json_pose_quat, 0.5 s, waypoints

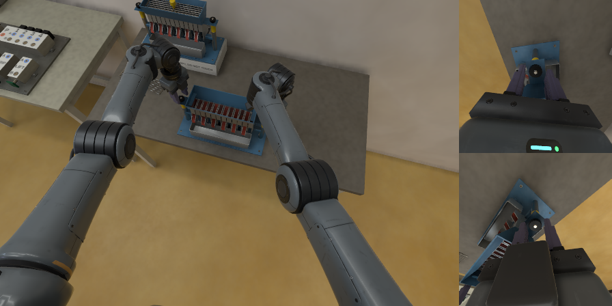R 646 -65 181, 0 0 -100, -69 -72 0, 36. L 685 284 183, 0 0 -100, 91 -42 0, 40. Base. Camera 215 9 867, 36 6 -93, 16 -99 0
{"right": {"position": [0.646, -0.065, 0.181], "rotation": [0.001, -0.927, 0.374, -0.001], "gripper": 0.036}, "left": {"position": [0.685, 0.284, 0.183], "rotation": [0.000, -0.843, -0.538, 0.000], "gripper": 0.040}, "base": [0.000, 0.000, 0.000]}

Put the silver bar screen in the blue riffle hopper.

{"right": {"position": [0.648, -0.143, 0.198], "rotation": [0.001, -0.975, 0.222, 0.001]}, "left": {"position": [0.640, 0.344, 0.194], "rotation": [-0.001, -0.814, -0.581, 0.000]}}
